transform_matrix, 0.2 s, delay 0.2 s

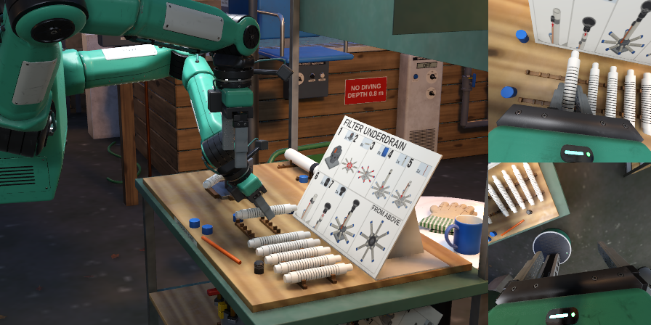R 460 -352 354, 0 0 -100, 0 -100 0, 110. L 612 37 86, 55 9 -83, 17 -98 1, 22. Base. Camera 230 -1578 698, 19 94 -28, 98 -20 -1
right matrix: 1.000 0.000 -0.003 0.460 0.000 -1.000 0.002 -0.352 -0.003 -0.002 -1.000 0.354; gripper: 0.110
left matrix: 0.818 0.174 0.549 0.612 0.147 -0.985 0.092 0.037 0.556 0.005 -0.831 0.086; gripper: 0.022
base: 0.000 0.000 0.000

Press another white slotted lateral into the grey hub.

right matrix: 1.000 0.000 -0.002 0.459 0.000 -1.000 0.002 -0.351 -0.002 -0.002 -1.000 0.355
left matrix: 0.884 0.173 0.434 0.562 0.209 -0.977 -0.037 0.103 0.418 0.123 -0.900 0.157; gripper: 0.000
